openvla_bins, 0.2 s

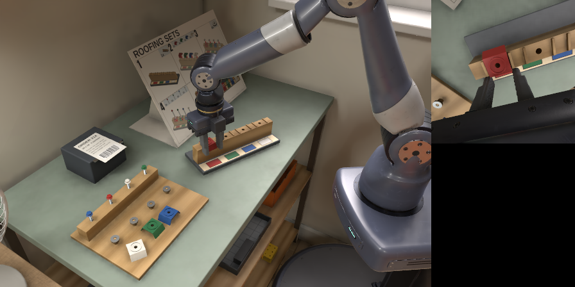R -8 10 979, 4 77 64, 84 -37 39, 33. Base. Camera 672, 1 -79 -61

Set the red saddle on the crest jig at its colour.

128 129 129 122 123 134 65 128 128 128
